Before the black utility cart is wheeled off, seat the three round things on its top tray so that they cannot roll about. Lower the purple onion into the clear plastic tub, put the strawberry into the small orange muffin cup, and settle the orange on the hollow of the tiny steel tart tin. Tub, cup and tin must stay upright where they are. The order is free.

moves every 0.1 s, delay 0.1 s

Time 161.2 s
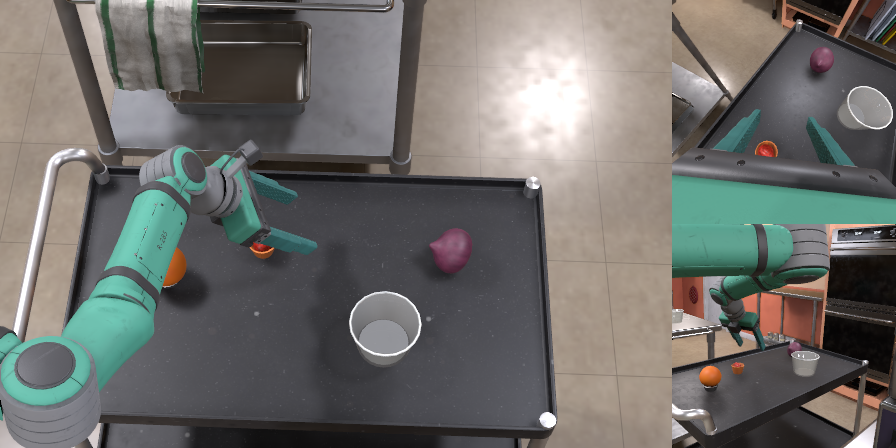C559 R491874478560577520532500405086e420793375

R550494495501503497500e507500514
R550496495501503498500
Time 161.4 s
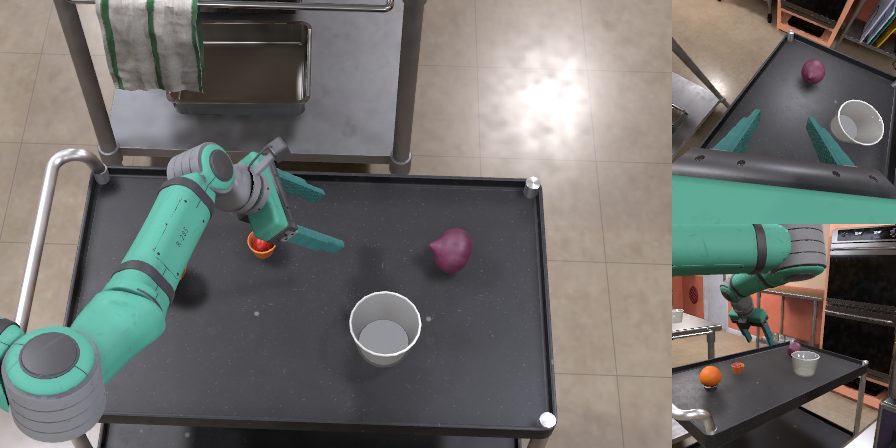C559 R502872477562576519530500405086e421793378

R549498495500503498500
R549500494500503497500
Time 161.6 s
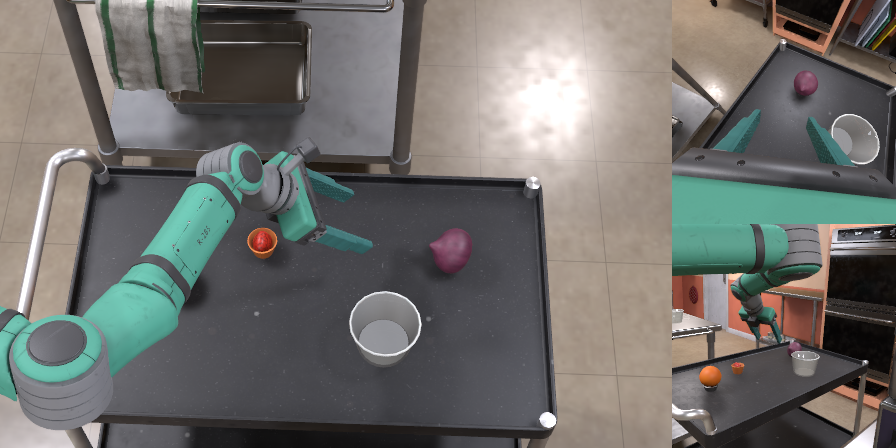C559 R513871476563576519528500404086e423793382

R550502494501503497500
R550504494501503498500
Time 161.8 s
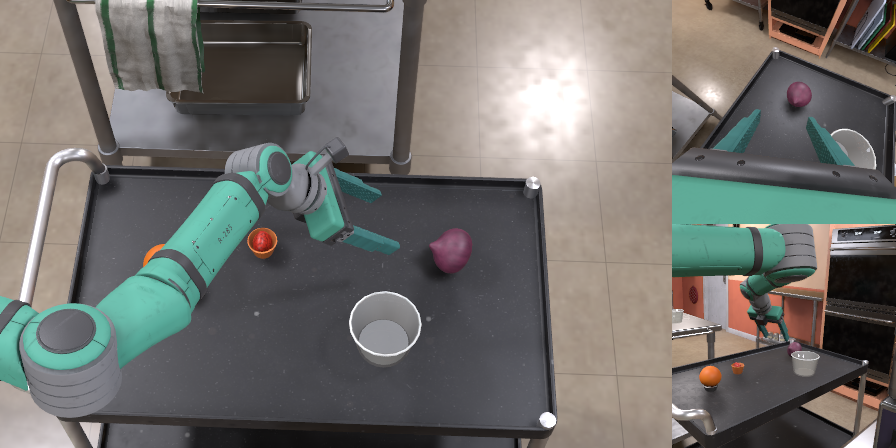C559 R524872475564575517526500403086e425796387

R545506496500503498500
R537507497500502498500
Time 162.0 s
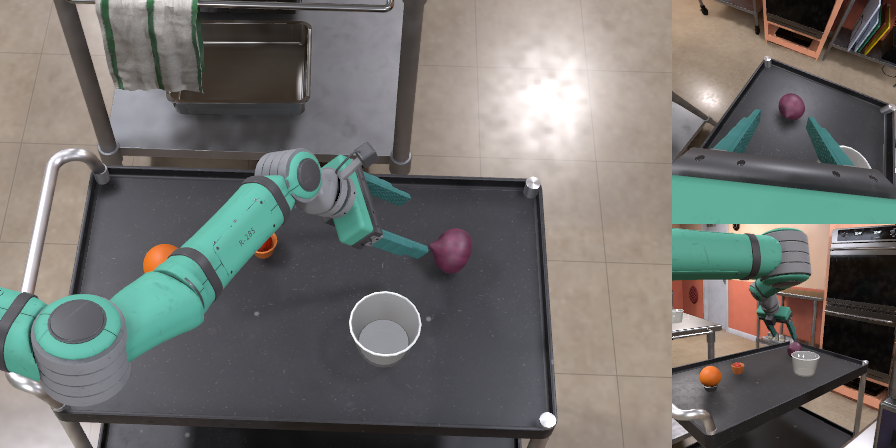C559 R535872474565574516524500403086e427799392

R525507498500501498500
R515507498e503505510
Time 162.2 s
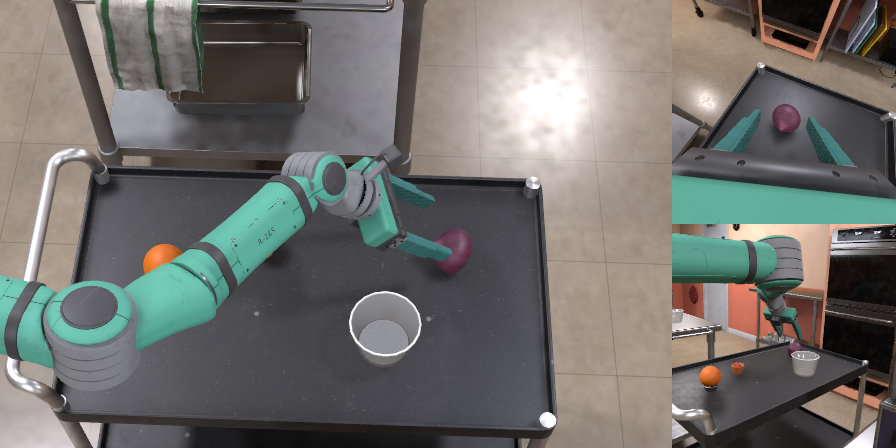C559 R542874474566573516523500403086e428801396

R506504498
R501501503
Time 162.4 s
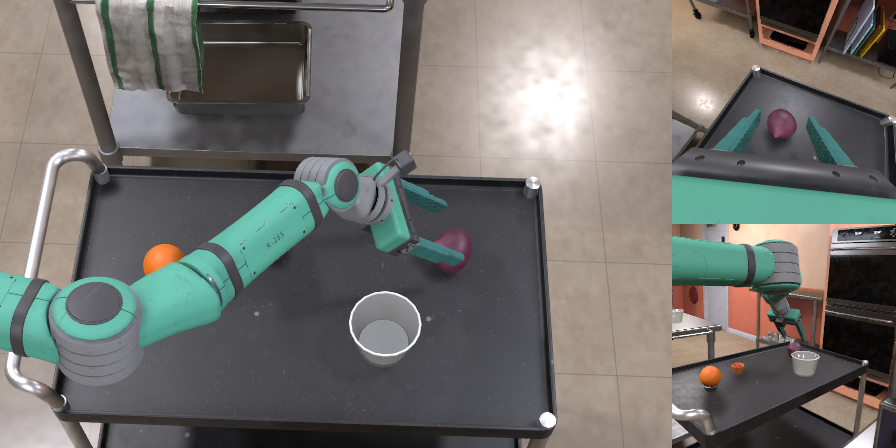C559 R545876472567573515522500402086e428801397

hold
hold
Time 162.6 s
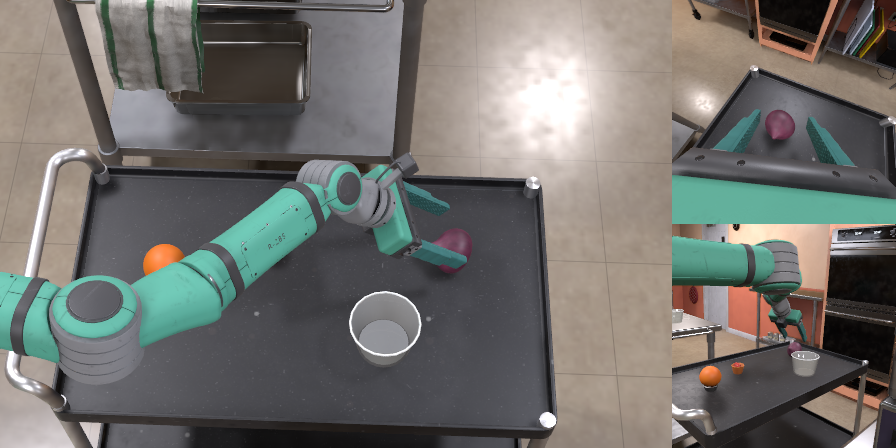C559 R545876473567573515522500403086e429802397

hold
R500500502
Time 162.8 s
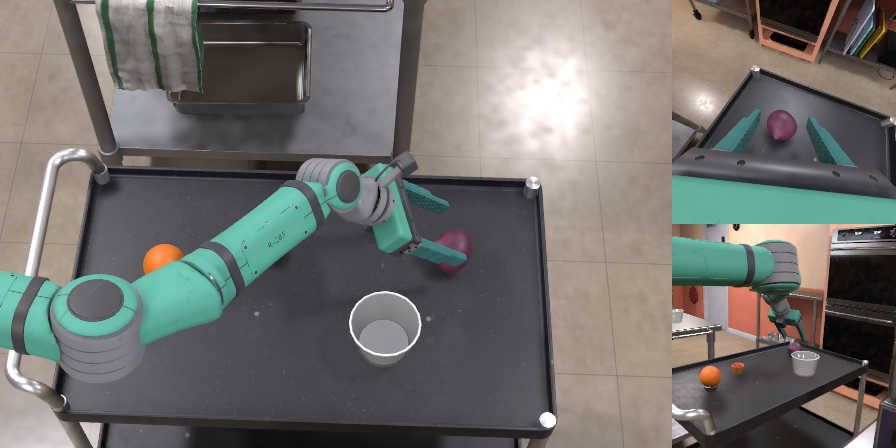C559 R545876473567573515522500403086e429802397

R501504502500501500497
R504510501
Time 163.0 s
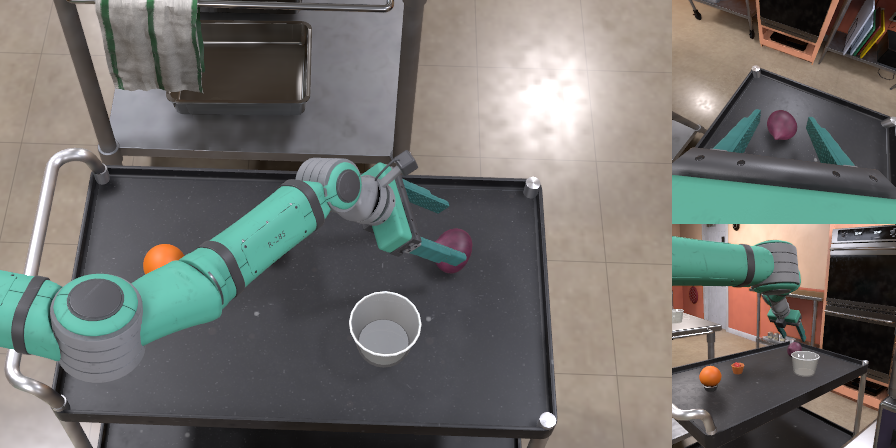C559 R545876474567573515522500403086e429802398

R506516499
R507520501500500500497
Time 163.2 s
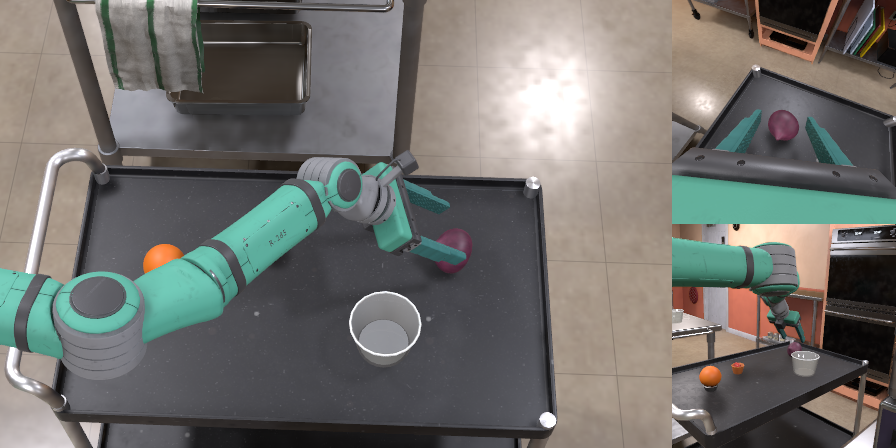C559 R546879474567573515522500402083e429804400

R507519502
R505513502500500499497
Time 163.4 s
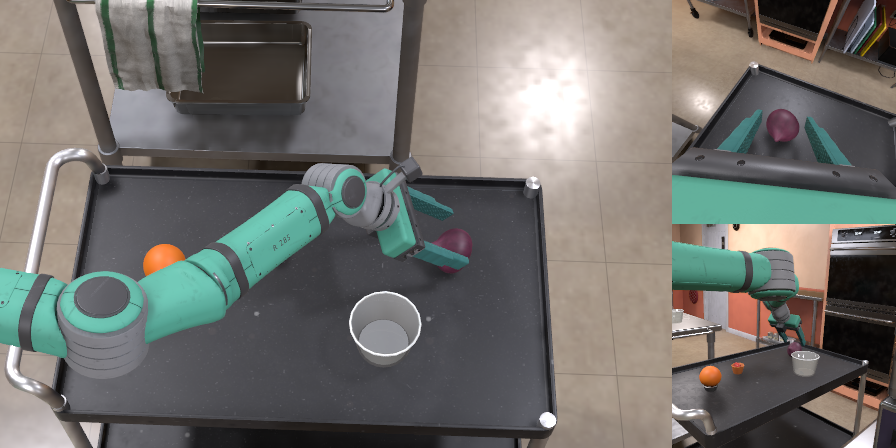C559 R547883474567573515522500402080e430808402

R503507500
R501502500500500500497
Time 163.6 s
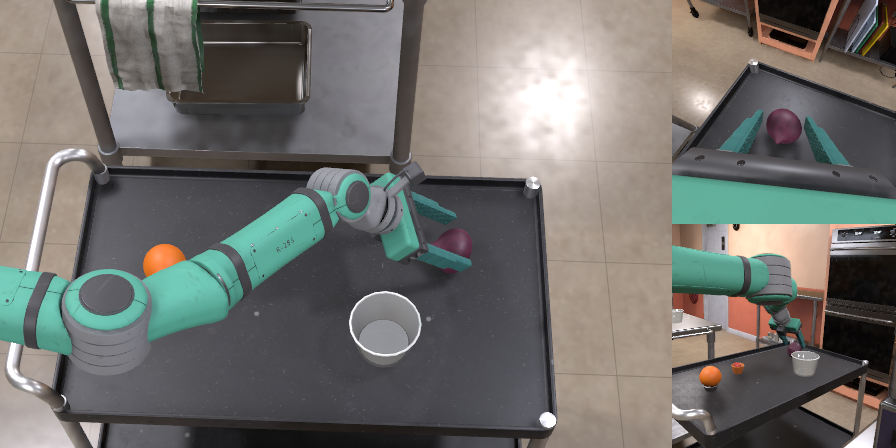C559 R548886475567572515522500402077e430809403

hold
hold
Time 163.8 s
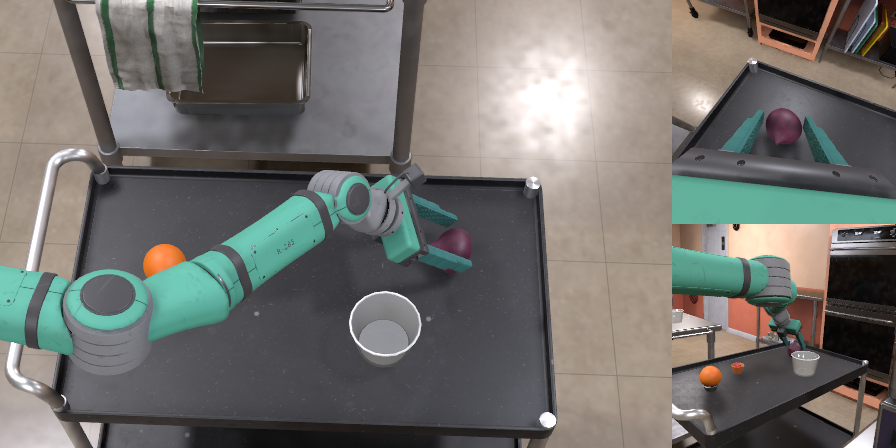C559 R548886475567573515522500402074e430809403

R500500500500500500497
hold
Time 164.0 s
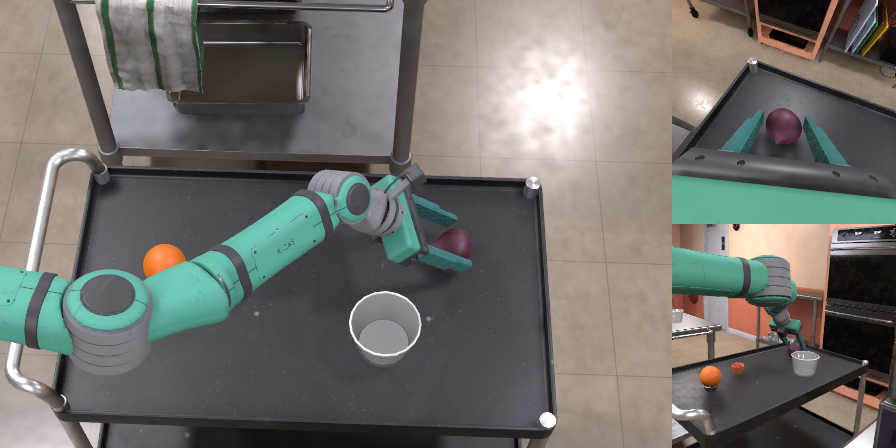C559 R548886475567573515522500402071e430809403

R500500500500500500497
hold
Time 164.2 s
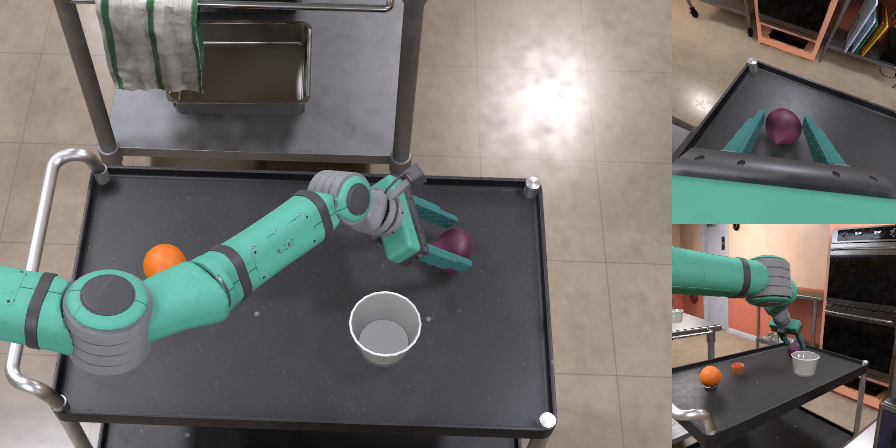C559 R548886474567573515522500402068e430809403

R500500500500500500497
hold
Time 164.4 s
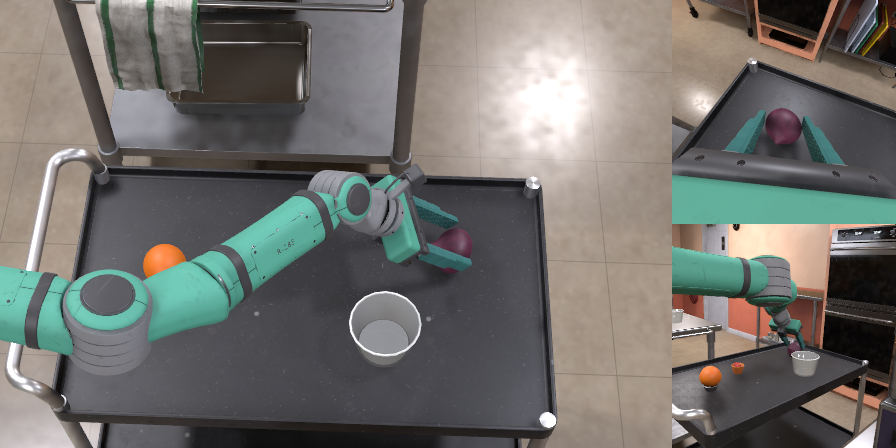C559 R548886475567573515522500402066e430809403

R500500500500500500497
hold
hold
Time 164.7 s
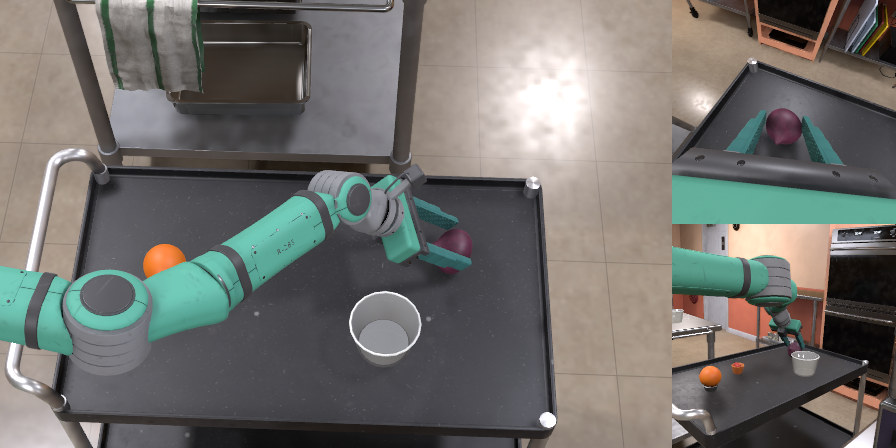C559 R548886475567573515522500402065e430809403

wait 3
R500500501
hold
hold
R499490499
R496479496
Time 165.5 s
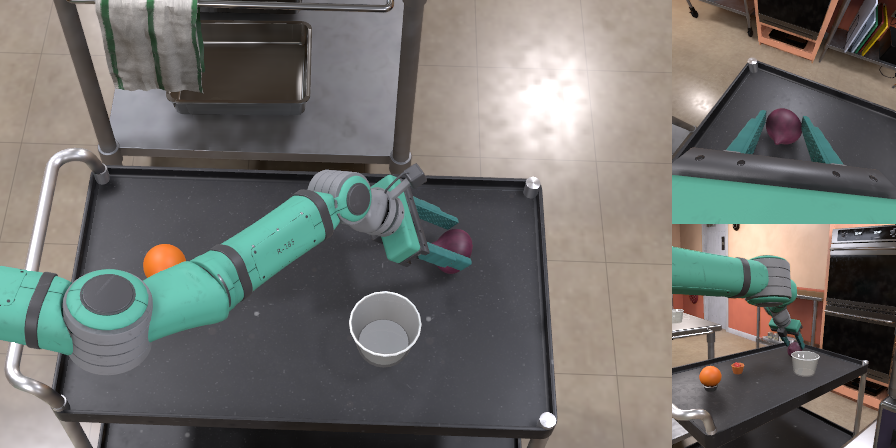C559 R548886475567573515522500402065e430808402

R489468486e495476477
R482465476500501500500e491471465
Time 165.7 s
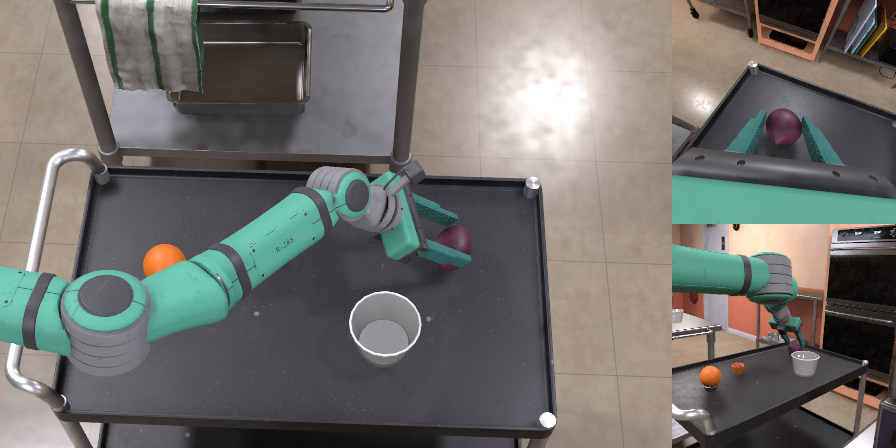C559 R547880473567573515522500402065e429804398

R476466467500502500500e486472458
R472471464500502500500e483475455
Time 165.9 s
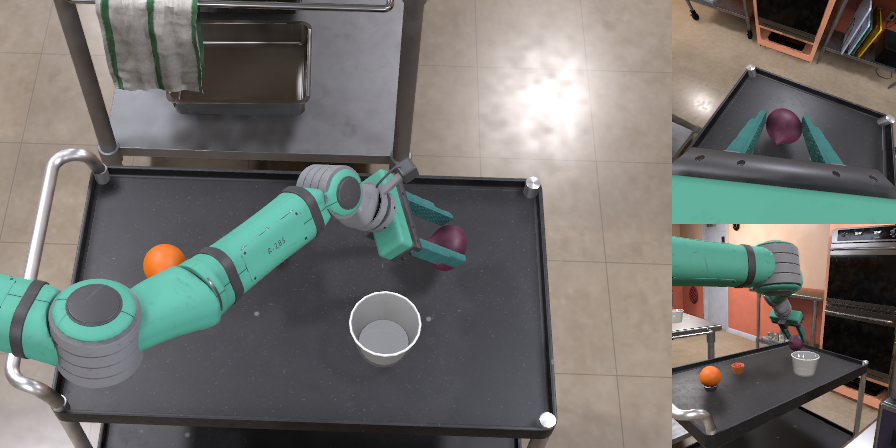C559 R543872467568572514521500402065e426797389

R470477461500502500500e479478454
R469482460500502501500e477481456
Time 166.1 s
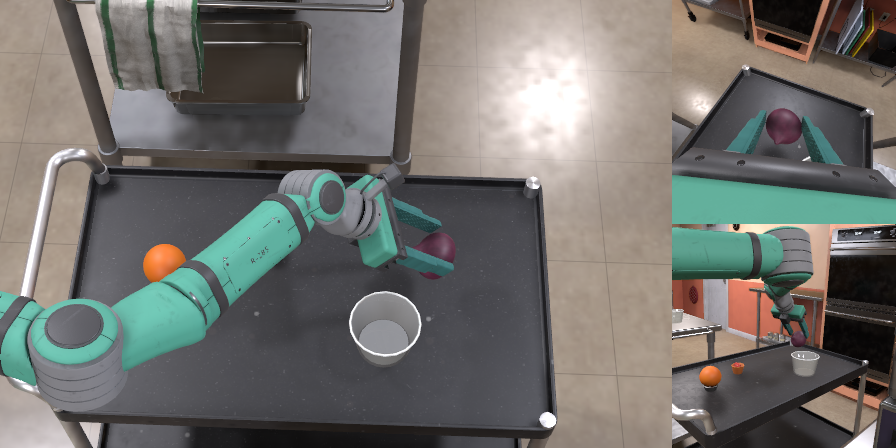C559 R536867459568572513519500402065e422793379

R471488461500502501500e477486460
R474493466e478490465
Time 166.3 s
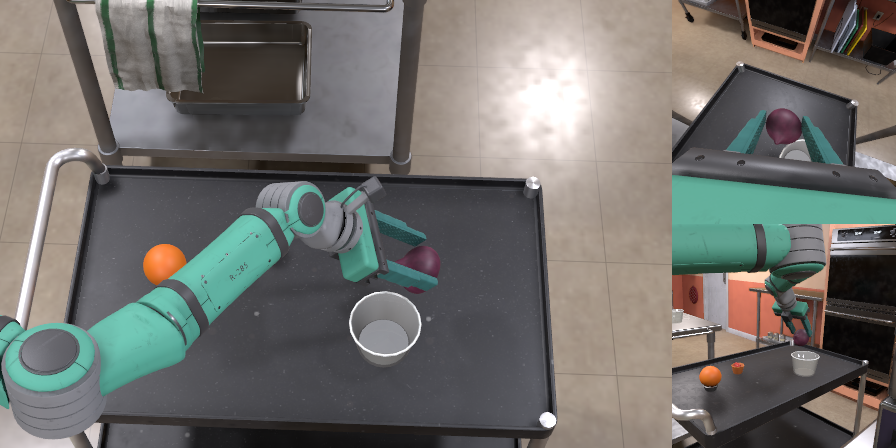C559 R530863450568572512517500402065e417789370

R481499475500501500500e483494475
R488500484
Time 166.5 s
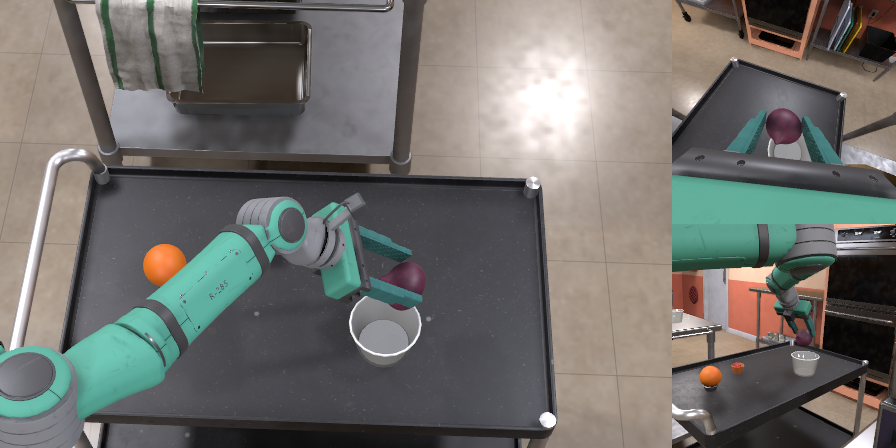C559 R525862443568572511517500401065e413788364

R494501493
hold
